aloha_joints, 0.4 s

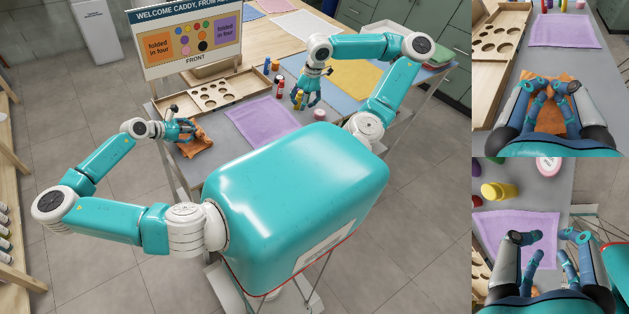R joints 111 94 -81 135 118 -89 -70, 313 -300 123, 1 0 -100, -69 73 0, 36, tips 0 -25 123, 25 0 123, 0 25 123, -25 0 123. L joints 65 65 -57 113 -58 40 -90, 447 88 64, 5 -87 -49, -70 -38 61, 8, tips 0 9 123, 11 0 123, 0 -12 121, -12 0 121. Torso joints 327. Base. Camera -200 326 747, 52 -35 -78, -53 -85 2
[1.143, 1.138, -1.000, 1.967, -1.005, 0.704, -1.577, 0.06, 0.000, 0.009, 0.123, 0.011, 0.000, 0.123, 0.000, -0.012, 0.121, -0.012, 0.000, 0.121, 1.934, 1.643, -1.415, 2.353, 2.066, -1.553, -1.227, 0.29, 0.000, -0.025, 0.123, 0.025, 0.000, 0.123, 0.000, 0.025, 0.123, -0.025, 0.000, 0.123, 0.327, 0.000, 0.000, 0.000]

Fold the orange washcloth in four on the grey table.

[0.911, 1.146, -0.858, 1.942, -0.821, 0.684, -1.870, 0.00, 0.000, -0.023, 0.095, -0.029, 0.000, 0.080, 0.000, 0.025, 0.084, 0.026, 0.000, 0.084, 1.934, 1.644, -1.415, 2.353, 2.065, -1.554, -1.228, 0.29, 0.000, -0.024, 0.123, 0.025, 0.000, 0.123, 0.000, 0.025, 0.123, -0.025, 0.000, 0.123, 0.327, 0.000, 0.000, 0.000]
